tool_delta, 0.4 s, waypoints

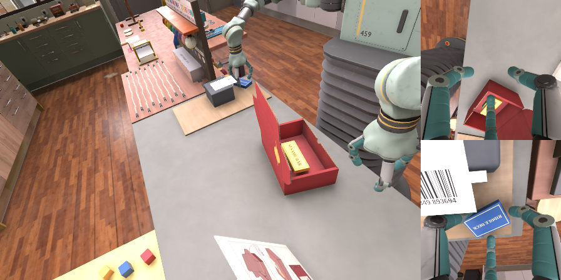R 14 613 1062, 1 100 0, 25 0 97, 73, tips 0 -44 147, 38 22 146, -38 22 146. L 280 496 331, 4 100 1, -38 2 -93, 70, tips 0 43 146, 37 -22 146, -37 -22 146. Base. Camera 650, -16 68 72, 97 23 0

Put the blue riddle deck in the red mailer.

R500501513500500500499t500502500i499499500m502499500 L500500500500500500501t500500500i500500500m500500500 B500500500
